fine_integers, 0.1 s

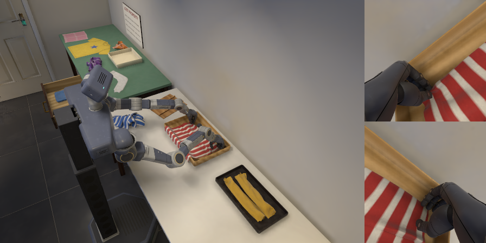R 720 -138 829, -1 0 -100, 100 0 -1, 29, tips 15 25 124, 21 69 125, 4 69 125, -13 69 122, -28 71 110. L 719 162 823, -1 0 -100, -100 0 1, 0, tips 15 -40 125, 21 -53 126, 4 -52 126, -12 -47 122, -28 -49 109. Base. Camera -112 -1096 2159, 38 65 -66, 86 -51 0
71988,-13768,82871,-22212,-22148,65,2926,1500,2457,12426,2141,6888,12514,416,6878,12503,-1287,6912,12181,-2754,7136,10959,71903,16198,82344,22134,-22213,-52,0,1458,-3965,12542,2120,-5265,12607,407,-5174,12636,-1244,-4704,12192,-2756,-4908,10930,0,0,0

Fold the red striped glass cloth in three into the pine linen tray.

72017,-13824,82334,-22207,-22146,67,2916,1484,2508,12447,2130,6867,12552,420,6889,12493,-1297,6924,12175,-2747,7143,10956,71853,16262,82104,22140,-22198,-93,0,1573,-5409,12076,2033,-4425,12302,443,-4664,12386,-1243,-4762,12201,-2746,-4904,10931,0,-5,0
